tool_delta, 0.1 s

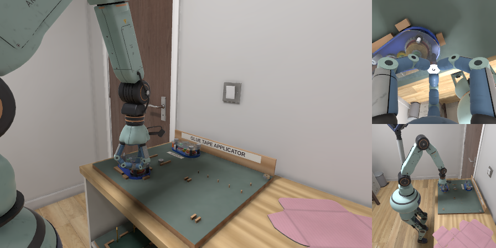R -159 298 614, -1 100 -1, -14 -1 -99, 16, tips 0 -16 131, 13 7 131, -15 8 132. Base. Camera 357, 1 23 97, 100 -4 0

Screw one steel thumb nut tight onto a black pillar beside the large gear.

R500500499500500497486t500502499i497499498m503498498 B500500500
